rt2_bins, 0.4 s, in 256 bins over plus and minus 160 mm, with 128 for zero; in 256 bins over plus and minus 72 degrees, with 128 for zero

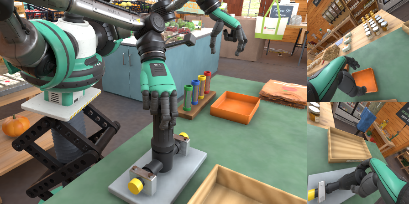R 444 -291 169, -1 0 -100, 45 -89 -1, 40, tips 15 18 124, 23 73 125, 5 72 125, -10 40 60, -21 40 55. L 587 52 268, 0 0 -100, -100 5 0, 62, tips 15 -8 124, 24 -85 126, 6 -86 125, -10 -41 66, -21 -39 59. Base. Camera 534 -776 441, -21 88 -42, 97 23 0

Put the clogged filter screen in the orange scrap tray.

0 129 129 127 129 128 215 188 128 128 128 128 128 128 128 128 128 128 128 127 127 129 126 128 128 128 128 128 128 89 128 128 128 128 128 128 128 128 128 128 128 128 128 128 128 128 128 128
